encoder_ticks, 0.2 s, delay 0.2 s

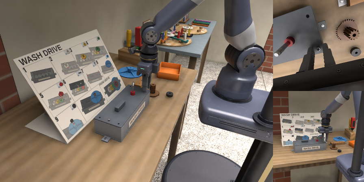R joints -27 30 104 0 46 27, 394 170 83, 0 0 -100, 0 -100 0, 22. Torso joints 496. Base. Camera 154 855 493, 33 -79 -51, -91 -41 4
1742,2386,3236,2046,2572,2356,22,496,0,0,2048

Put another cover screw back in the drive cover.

1748,2362,3226,2047,2605,2349,22,496,0,0,2048
